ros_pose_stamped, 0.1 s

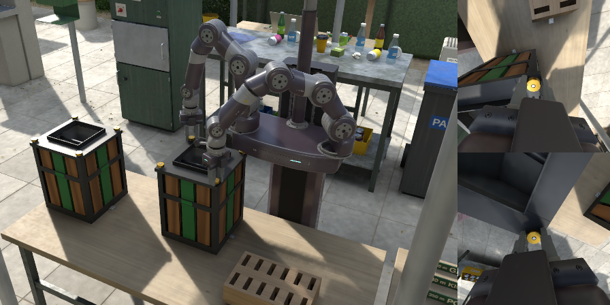R 59 -437 370, -1 0 -100, 60 -80 0, 28. L 301 -185 371, 0 0 -100, 93 -36 0, 28. Base. Camera 1524 463 1323, -77 -38 -51, -45 89 2
right_pose: {position: {x: 0.0593, y: -0.4369, z: 0.3705}, orientation: {x: 0.948, y: 0.318, z: -0.003, w: 0.000}}
right_gripper: {position: 0.0285}
left_pose: {position: {x: 0.3009, y: -0.1854, z: 0.3710}, orientation: {x: -0.823, y: -0.568, z: -0.002, w: 0.001}}
left_gripper: {position: 0.0285}
base: {forward: 0.0000, left: 0.0000, turn_left: 0.000}

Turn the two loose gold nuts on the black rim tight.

right_pose: {position: {x: 0.0592, y: -0.4365, z: 0.3706}, orientation: {x: 0.992, y: 0.122, z: -0.003, w: -0.001}}
right_gripper: {position: 0.0015}
left_pose: {position: {x: 0.3002, y: -0.1846, z: 0.3713}, orientation: {x: -0.927, y: -0.376, z: -0.002, w: 0.001}}
left_gripper: {position: 0.0015}
base: {forward: -0.0001, left: -0.0001, turn_left: 0.000}
